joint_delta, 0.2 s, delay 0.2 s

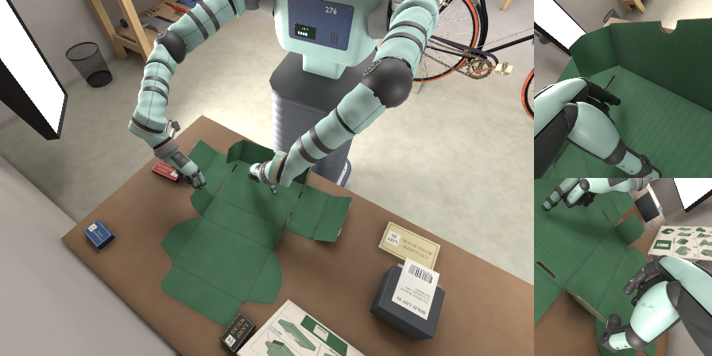R joints 68 43 -56 65 121 -69 -47, 609 -145 104, 18 0 -98, 8 100 2, 18, tips 14 18 91, 14 60 92, 5 37 62. L joints 100 26 -126 75 -10 34 72, 475 -2 28, -1 0 -100, 21 98 0, 61, tips 13 11 103, 13 -89 104, 5 -37 62. Torso joints 247. Base. Camera 870 267 761, -47 -30 -83, -47 88 -5

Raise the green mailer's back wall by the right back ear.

R504500494512491506514501t500500500i500500500m500500500 L499512502513500494494499t500500500i500500500m500500500 B508467532
